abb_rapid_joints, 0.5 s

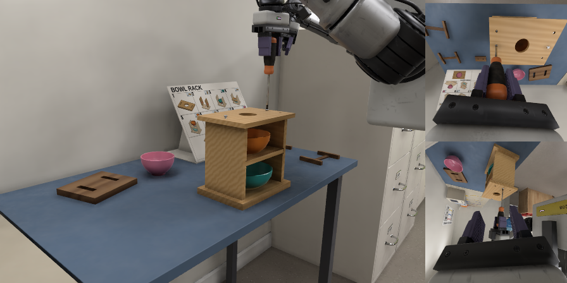R joints 96 57 -74 107 -50 79 117, 461 -195 406, -11 67 -74, -90 -38 -21, 50. L joints 130 21 -105 114 125 -77 67, 383 25 387, 0 0 -100, 27 96 0, 29. Torso joints 332. Base. Camera -71 915 368, 57 -79 -24, -81 -59 1
T_ROB_R: MoveAbsJ [96.1,57.0,-74.0,106.9,-50.0,79.0,116.9], vmax, fine, tool0;
T_ROB_R: g_MoveTo 50.0;
T_ROB_L: MoveAbsJ [130.1,21.1,-105.5,113.8,125.1,-77.0,67.5], vmax, fine, tool0;
T_ROB_L: g_MoveTo 28.8;
Set_torso [331.7];
Set_base [0.0,0.0,0.0];

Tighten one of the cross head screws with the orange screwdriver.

T_ROB_R: MoveAbsJ [96.1,57.0,-73.9,106.9,-50.0,79.0,117.0], vmax, fine, tool0;
T_ROB_L: MoveAbsJ [120.7,22.6,-95.2,114.2,118.6,-85.2,9.1], vmax, fine, tool0;
T_ROB_L: g_MoveTo 0.0;
Set_torso [330.8];
Set_base [-0.1,0.0,0.0];
